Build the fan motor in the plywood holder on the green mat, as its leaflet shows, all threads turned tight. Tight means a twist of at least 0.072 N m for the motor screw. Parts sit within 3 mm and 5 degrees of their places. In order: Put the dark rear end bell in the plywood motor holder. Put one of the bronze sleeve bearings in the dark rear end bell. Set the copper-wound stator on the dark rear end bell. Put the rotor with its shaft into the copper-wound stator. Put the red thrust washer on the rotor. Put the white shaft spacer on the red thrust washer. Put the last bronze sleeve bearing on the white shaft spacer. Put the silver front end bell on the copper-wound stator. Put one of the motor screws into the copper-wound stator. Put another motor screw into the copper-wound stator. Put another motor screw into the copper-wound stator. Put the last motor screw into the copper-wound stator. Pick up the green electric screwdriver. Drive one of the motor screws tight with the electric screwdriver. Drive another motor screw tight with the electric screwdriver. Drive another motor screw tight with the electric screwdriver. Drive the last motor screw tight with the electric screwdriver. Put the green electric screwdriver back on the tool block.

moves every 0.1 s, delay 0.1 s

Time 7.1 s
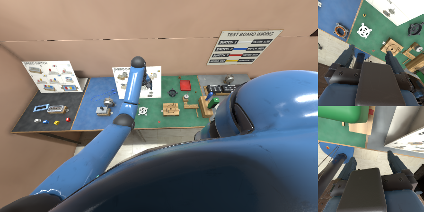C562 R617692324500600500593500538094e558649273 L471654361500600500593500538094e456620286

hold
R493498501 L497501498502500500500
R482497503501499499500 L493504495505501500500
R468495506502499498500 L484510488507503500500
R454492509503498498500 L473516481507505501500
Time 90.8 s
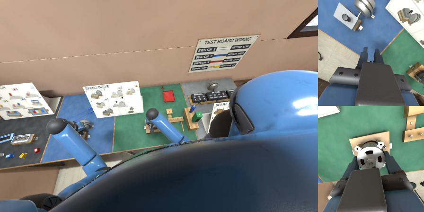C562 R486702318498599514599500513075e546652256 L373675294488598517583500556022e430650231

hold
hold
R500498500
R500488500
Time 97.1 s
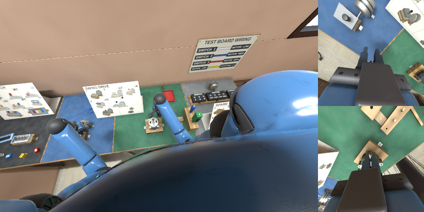C562 R497692329501600500582499442008e540652263 L373675294488598517583500556022e430650231

R493500499500503501500
hold
hold
hold
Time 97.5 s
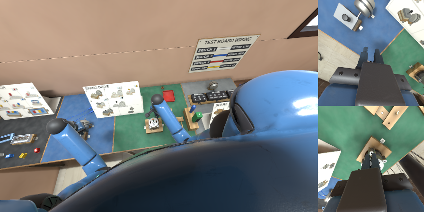C562 R495692328500600500579500439008e538652264 L373675294488598517583500556022e430650230

hold
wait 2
R501505500
R501511500
R501513500
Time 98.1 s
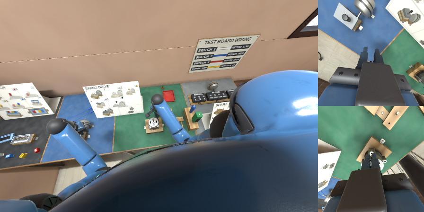C562 R495693328500600500579500439008e539652264 L373675294488598517583500556022e431650230

R501513500
R500511500
R500509500
R500505500
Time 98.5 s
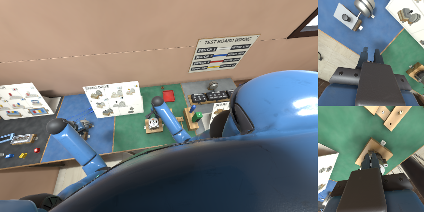C562 R495699328500600500579500439008e539652263 L373675294488598517583500556022e430650230

hold
hold
R500499499500500500510
hold
R500500500
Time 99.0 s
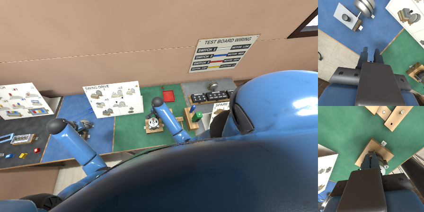C562 R495700328500600500579500439008e539652263 L373675294488598517583500556022e430650230

hold
R500498500
R500491500
R501484500
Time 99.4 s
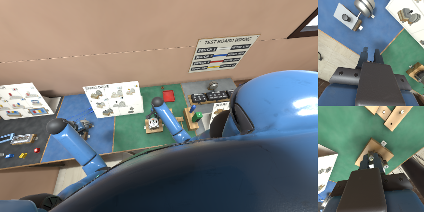C562 R495700328500600500579500439018e539652263 L373675294488598517583500556022e430650230

R503483500
R507487500500498500500
R516496501500495500500
R525504501500492500500
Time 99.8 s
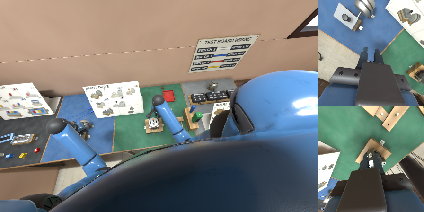C562 R496693328500600500580500440018e539652263 L373675294488598517583500556022e431650230

R536510501500490499500
R545512502500488499500
R549513502500486500500
R548514503500486500500
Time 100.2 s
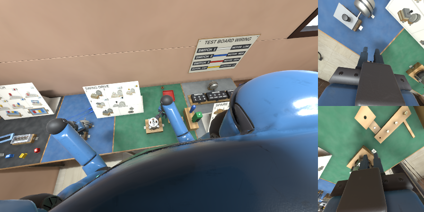C562 R509696329500600500587500451018e543652257 L373676294488598517583500556022e431650230

R548514503501486499500
R548514503501486499500
R545513502500487499500
R540511501500488499500
